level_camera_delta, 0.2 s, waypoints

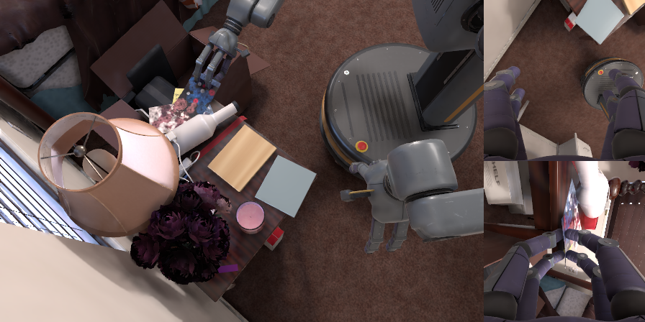R -194 1050 633, -51 41 -76, -23 -91 -34, 0, tips 22 -8 175, 22 10 175, -22 11 175, -22 -8 175. L 225 795 160, 0 100 0, -8 0 100, 151, tips 22 88 176, 22 -88 176, -22 -88 176, -22 88 176. Camera 1072, -7 95 32, 100 7 0

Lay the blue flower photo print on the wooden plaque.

R500460500501500500501t500510495i500484493m500484493r500515493 L500500500
